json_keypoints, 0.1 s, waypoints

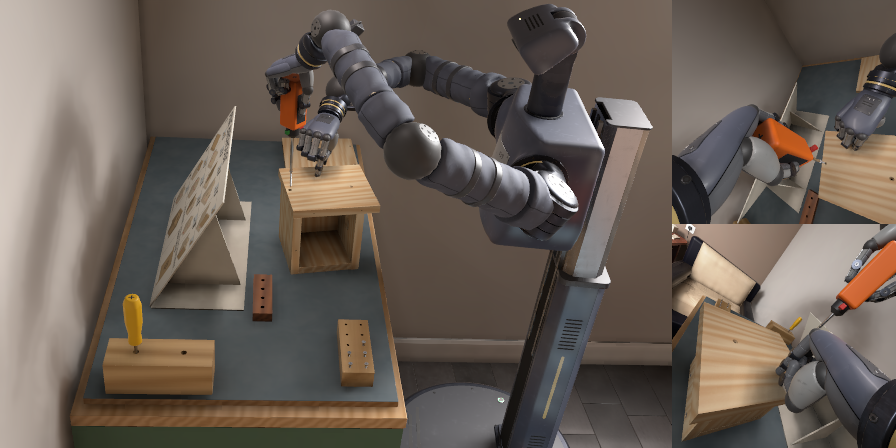R 502 -55 193, 13 46 -88, 22 85 48, 0, tips 21 44 80, 17 49 125, 6 44 74, -10 40 66, -22 38 60. L 563 21 384, -2 -1 -100, -80 60 1, 36, tips 15 -19 124, 24 -69 125, 6 -69 126, -10 -42 56, -22 -42 51. Base. Camera 443 1512 1093, 0 -83 -55, -100 -5 8
{"right": {"points": [486.4, -111.1, 297.9, 500.1, -63.8, 188.0, 504.5, -46.9, 197.6], "thumb": [21.0, 44.3, 80.1], "index": [17.0, 48.9, 124.7], "middle": [6.0, 44.0, 74.4], "ring": [-9.9, 40.4, 65.9], "little": [-21.8, 38.5, 59.9]}, "left": {"points": [565.0, 22.4, 504.3, 540.6, 37.5, 384.4, 585.4, 4.2, 384.1], "thumb": [15.3, -18.5, 124.3], "index": [23.7, -69.4, 125.5], "middle": [6.3, -69.3, 125.6], "ring": [-9.9, -42.3, 56.0], "little": [-21.7, -41.6, 50.8]}, "base": [0.0, 0.0, 0.000]}

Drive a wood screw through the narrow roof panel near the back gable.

{"right": {"points": [489.0, -107.9, 287.9, 501.7, -62.3, 177.2, 506.2, -45.2, 186.5], "thumb": [21.2, 44.1, 80.8], "index": [15.0, 48.7, 124.7], "middle": [6.0, 43.4, 76.2], "ring": [-9.9, 40.6, 65.9], "little": [-21.1, 38.3, 60.7]}, "left": {"points": [582.3, 27.4, 502.9, 558.1, 36.6, 383.9, 591.7, 11.7, 382.5], "thumb": [18.4, -53.4, 113.3], "index": [21.6, -51.5, 120.3], "middle": [5.5, -50.5, 118.2], "ring": [-10.4, -41.8, 56.6], "little": [-21.3, -41.6, 50.7]}}
